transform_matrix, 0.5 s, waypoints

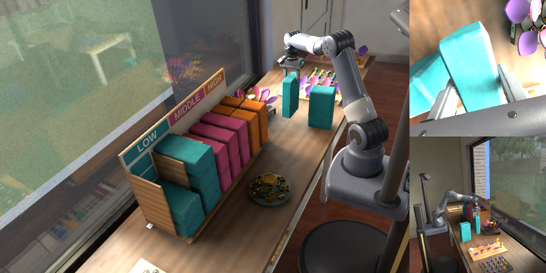R 502 -340 274, 2 1 -100, 100 -4 2, 54. Base. Camera -43 1099 1094, 52 -61 -60, -82 -55 -16
matrix: 0.042 0.999 0.019 0.502 0.999 -0.042 0.009 -0.340 0.009 0.018 -1.000 0.274; gripper: 0.054
base: 0.000 0.000 0.000

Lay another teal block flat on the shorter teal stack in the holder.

matrix: -0.026 0.962 0.273 0.485 0.997 0.006 0.076 -0.242 0.072 0.274 -0.959 0.438; gripper: 0.052
